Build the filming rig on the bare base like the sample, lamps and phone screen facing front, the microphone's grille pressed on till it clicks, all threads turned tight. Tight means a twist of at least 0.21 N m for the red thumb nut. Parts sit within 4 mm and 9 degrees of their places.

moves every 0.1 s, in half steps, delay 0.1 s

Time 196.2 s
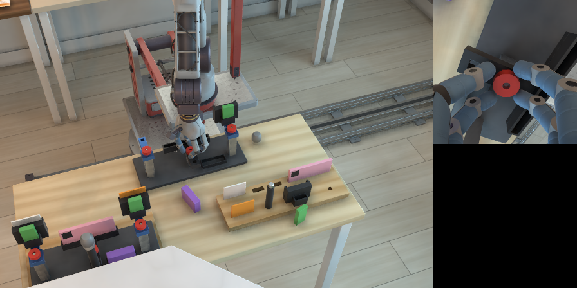C548 R480805524500600500414500552018t518483647i518517647m482518647r482483646e481671586

R500500500500370500500
R500500500500372500500
R500500500500372500500
R500500500500372500500
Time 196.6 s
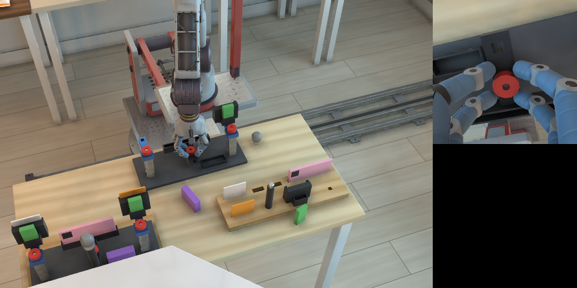C548 R480806524500600500406500466018t518483647i518517647m482518647r482483646e481671587

R500500500500372500500
R500500500500372500500
R500500500502370501500
R500500500502370501500
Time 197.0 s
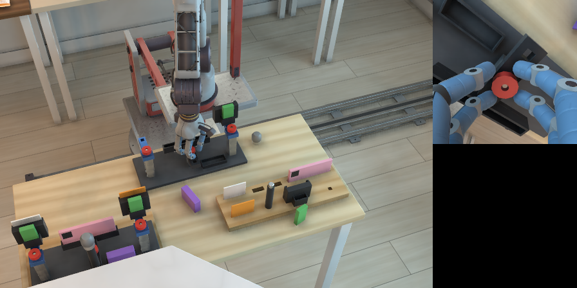C548 R480806524500600500467500405018t518483647i518517647m482518647r482483646e481671587

R500500500500370500500
R500500500501372498500
R502500501500372500500
R502500501500372500500
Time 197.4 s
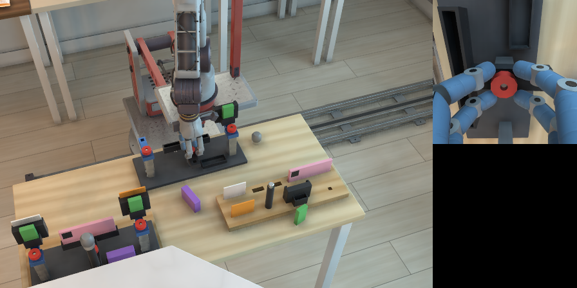C548 R480806524500600500553500415018t518483647i518517647m482518647r482483646e481671587

R500500500500370500500
R498500499502370501500
R500500500502372501500
R502500501500372500500
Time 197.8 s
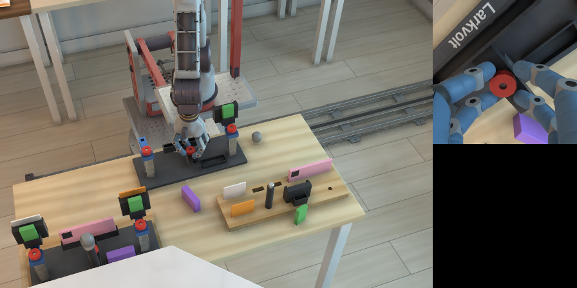C548 R480805525500600500599500489018t518483647i518517647m482518647r482483646e481671587

R500500500500372500500
R499500502500370500500
R498500499500370500500
R500500500500372500500
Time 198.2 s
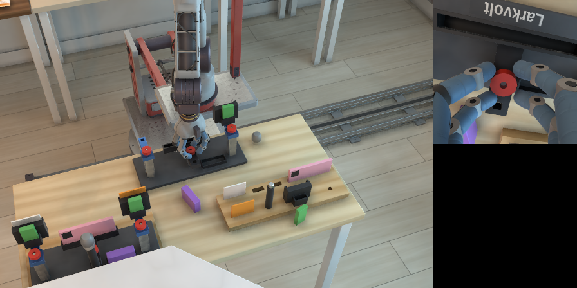C548 R480806525500600500571500570018t518483647i518517647m482518647r482483646e481671587

R500500500500398500500
R500500500500446500500
R500500500500484500500
hold
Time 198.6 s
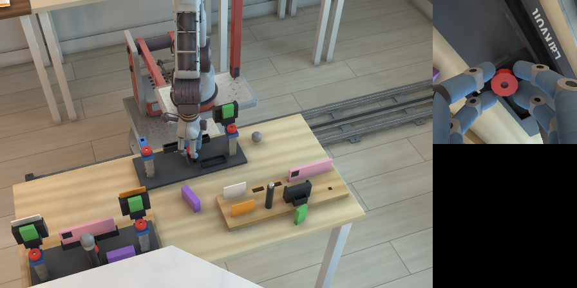C548 R480806525500600500522500598018t518483647i518517647m482518647r482483646e481671587

hold
R500500500500502500500t500504500i500496500m500496500r500503500
R499502502500506500500t500505500i500495500m500495500r500504500
R499502502500508500500t500505500i500495500m500495500r500504500
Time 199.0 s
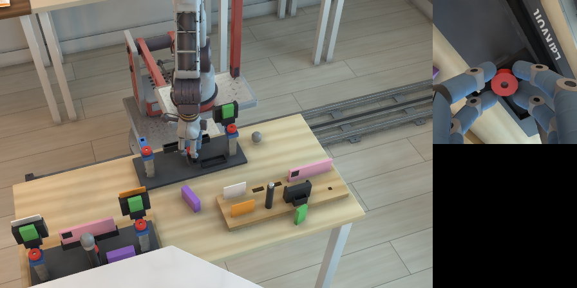C548 R480806525500600500522500597014t518485647i518515647m482516647r482484646e481671587

R500500500500508500500t500499500i500495500m500495500r500504500
R500500500500506500500t500499500i500495500m500495500r500504500
R500500500500514500500i500494500m500495500r500504500
R500500500500554500500i500493499m500495500r500505500
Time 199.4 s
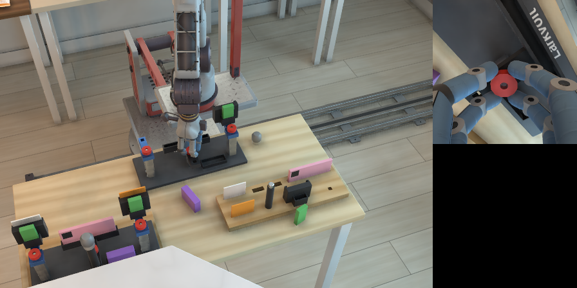C548 R480806525500600500529500596009t518486647i518510648m482510647r482489647e481671587

R501500498500598500500m500499500r500505500
R501500498500622500500r500505500
R501500498500628500500t500502499m500496498r500503499
R501500498500630500500t500506498i500490496m500490496r500508496
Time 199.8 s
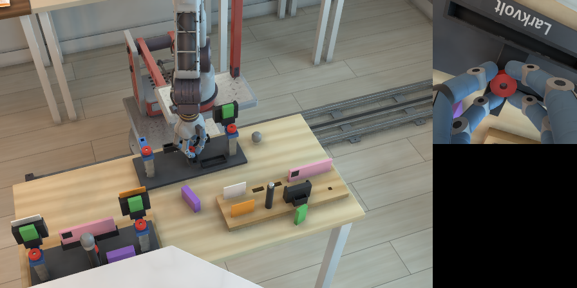C548 R480806525500600500587500550007t518486647i518508648m482509647r482491648e481671587

R500502500500630500500t500510496i500485493m500485493r500513493
R500500500500628500500t500511496i500483491m500483492r500516492
R500500500500628500500
R500500500500630500500
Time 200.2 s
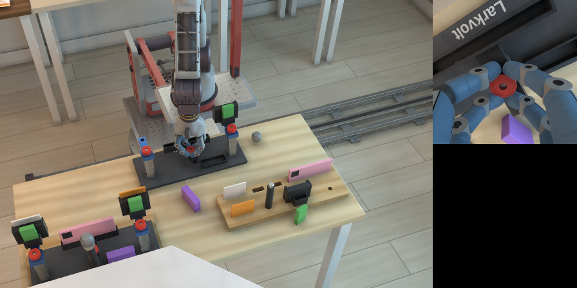C548 R480806524500600500593500464000t519490646i518505646m482506646r482492646e481671586

R499498502500630500500i500485493m500485493r500515493
R499498502500630500500
R500500503500628500500
R500500503500628500500
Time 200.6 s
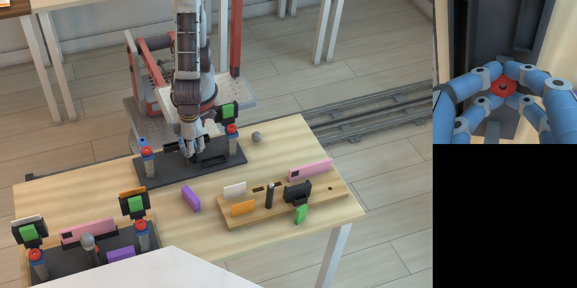C548 R480806524500600500530500405000t519491645i518505646m482506646r482492646e481671586

R500498503500630500500
R502498501500630500500
R503500502500630500500
R503500502498628499500
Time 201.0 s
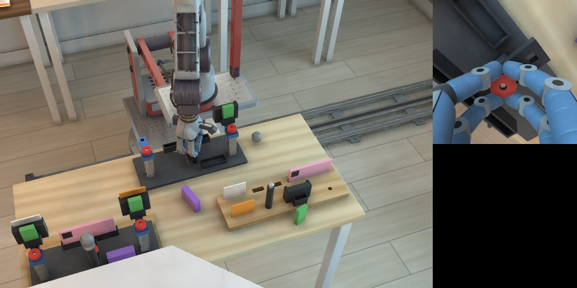C548 R480806524500600500444500417000t519491645i518505647m482506646r482492646e481671586

R503500502498628499500
R503498500500630500500
R503500500500630500500
R503500500500630500500
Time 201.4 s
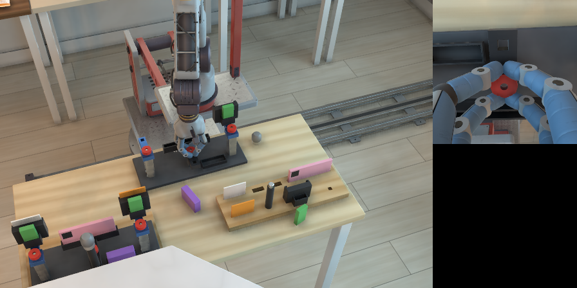C548 R480806525500600500400500491000t519491645i518506647m482505646r482494646e481671586

R503498500498628499500
R503498500500630500500
R503498500500630500500
R504500498500630500500
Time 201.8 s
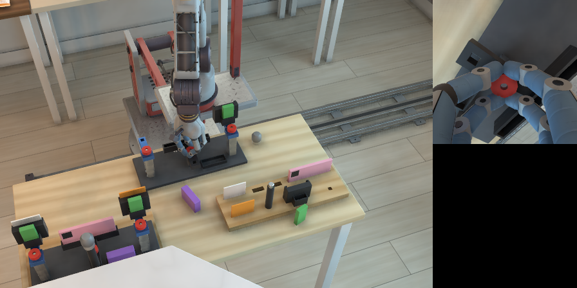C548 R480806525500600501431500572000t519491645i518506647m482505646r482494646e481671586

R501500498497620500500
R501498498499580502500
R501498498500534500500
hold
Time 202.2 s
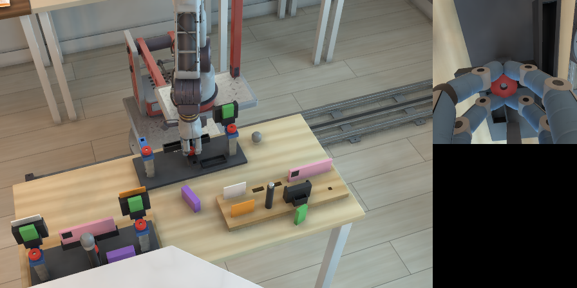C548 R480806525500600500482499598000t519491645i518506647m482505646r482494646e481671586

hold
R502498497498496499500t499507497i500484492
R502498497498494499500t499503498i500490495m500492496r500508496
R502498497500492500500t499497500i500502498m500503499r500497499
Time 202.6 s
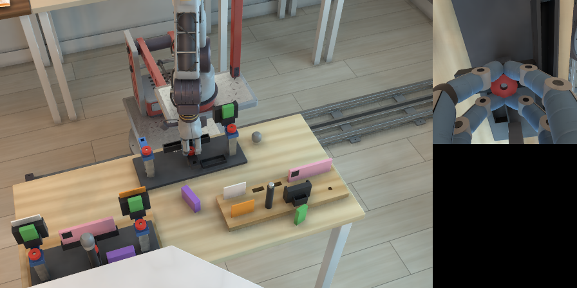C548 R480806525500600500480500598000t519491645i518506647m482505646r482494646e481671586

R501498496500490500500t499492502i500510500m500511501r500490501
R502498497500490500500t499492502i500511500m500512501r500490501
R500498500500484500500t499493501i500510500m500512501r500490501
R499498502500446500500t500498500i500507500m500509500r500495500
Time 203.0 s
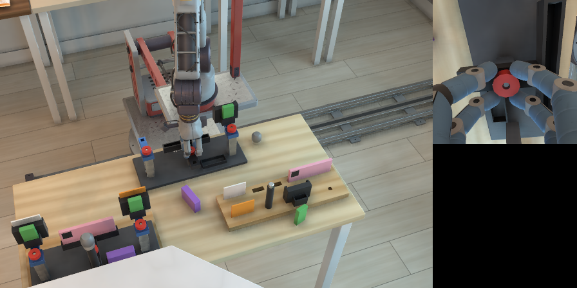C548 R480806524500600500473500596018t518483647i518517647m482516647r482484646e481671586

R500500500500402500500i500502500m500502500r500499500
R500500500500376500500i500499500m500499500
R500502500500372500500i500498500m500497500
R500500500500372500500i500498500m500498500
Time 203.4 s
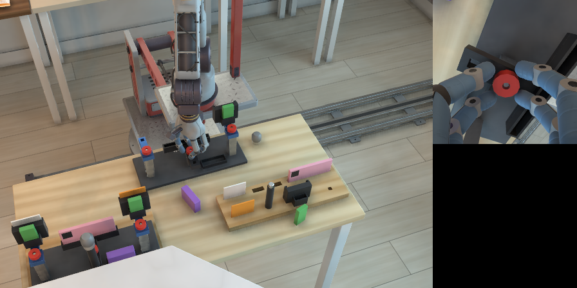C548 R480806524500600500414500552020t518483647i518518646m482518647r482483646e481671586

R501500498500372500500
R501500498500370500500
R500500500500370500500
R500500500500372500500
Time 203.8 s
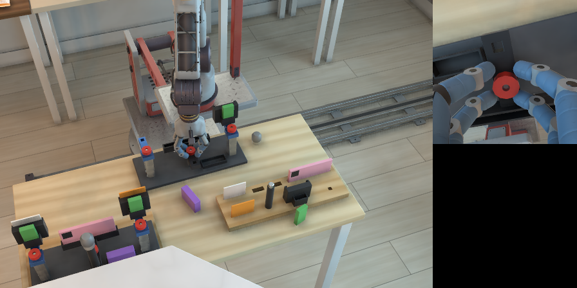C548 R480806524500600500406500466018t518483647i518517646m482517647r482483646e481671586

R500500500500372500500
R500500500502372501500
R502500501502370501500
R500500500500370500500
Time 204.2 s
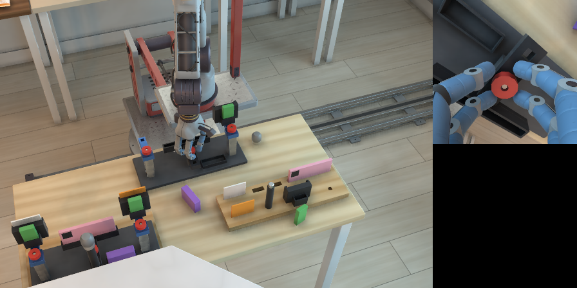C548 R480806524500600500468500405018t518483647i518517646m482517647r482483646e481671586

R500500500500372500500
R500500500500372500500
R502500501502372501500
R500500500502370501500
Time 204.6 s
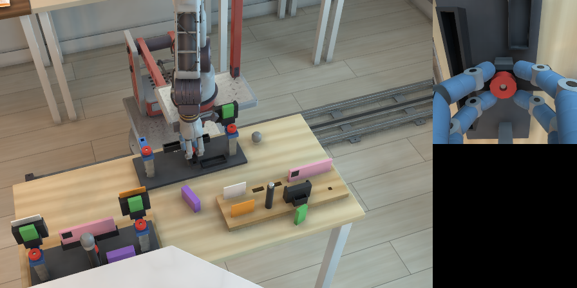C548 R480806524500600500553500415018t518483647i518517646m482517647r482483646e481671586

R500500500500370500500
R500500500500372500500
R499500502500372500500
R500500500502372501500
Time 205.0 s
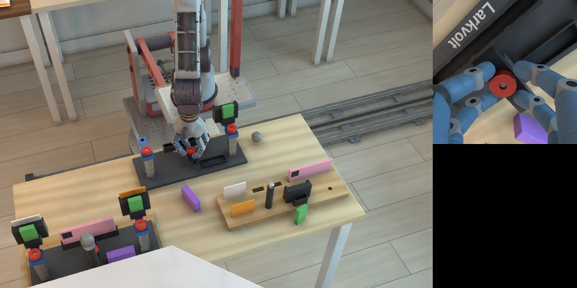C548 R480806524500600500599500488018t518483647i518517646m482517647r482483646e481671586

R499500502502370501500
R500500500500370500500
R500500500500372500500
R500500500500372500500
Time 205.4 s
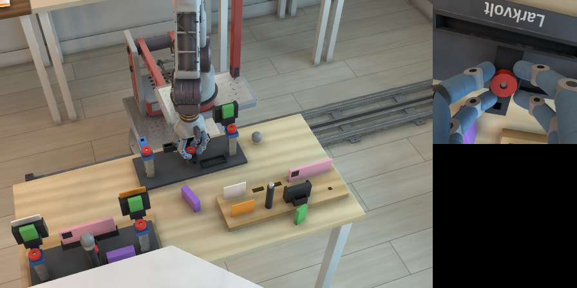C548 R480806525500600500572500570018t518483647i518517646m482517647r482483646e481671586

R500500500502380501500
R500500500500420500500
R500500500500466500500
hold
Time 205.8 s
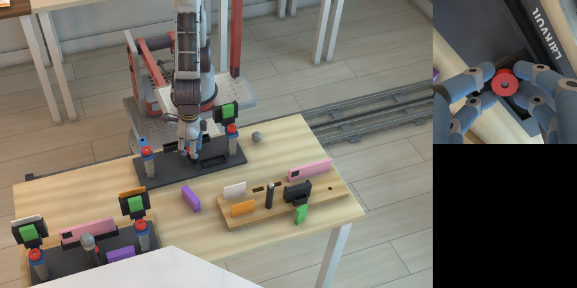C548 R480806525500600500522500598018t518483647i518517646m482517647r482483646e481671586

hold
hold
R500500500500504500500t500504500i500497500m500497500r500503500
R500500500500506500500t500505500i500495500m500495500r500504500
R500500500500506500500t500505500m500495500r500505500
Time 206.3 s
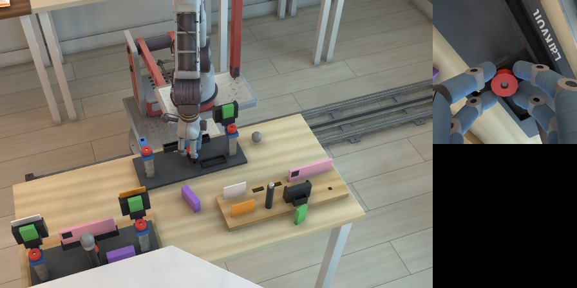C548 R480806525500600500524500597013t518486647i518515647m482515647r482485646e481671586

R500500500500506500500t500505500i500495500m500495500r500505500
R500500500500508500500t500500499i500499500m500495500r500505500
R500500500500516500500t500500499m500495500r500505500
R500500500500550500500m500494500r500505500
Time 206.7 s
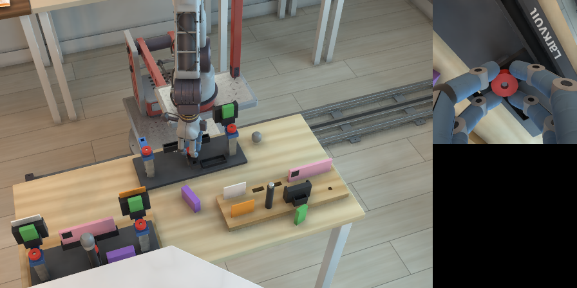C548 R480806525500600500530500595011t518486647i518513647m482510647r482490647e481671586

R500500500500588500500m500500499r500505500
R500500500500612500500t500502499i500497499m500497498r500502499
R500500500500616500500t500506498i500491497m500492497r500506497
R500500500500618500500t500510496i500486494m500486494r500512494
